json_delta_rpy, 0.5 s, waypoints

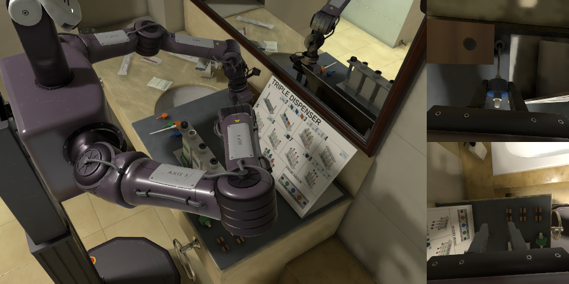R 440 -274 229, 24 -20 -95, -97 -3 -24, 35. L 689 148 99, 21 -14 -97, -6 -99 13, 35. Base. Camera 31 -716 1080, 35 58 -73, 87 -50 1

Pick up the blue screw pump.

{"right": {"position": {"x": -0.1, "y": 0.0, "z": 0.1}, "rotation": {"roll": -0.1, "pitch": 0.0, "yaw": 0.0}}, "left": {"position": {"x": -40.5, "y": 1.8, "z": -0.6}, "rotation": {"roll": -0.2, "pitch": 0.0, "yaw": 0.0}, "grip": 0.00}, "base": {"forward": 0.1, "left": 0.1, "turn_left": 0.0}}
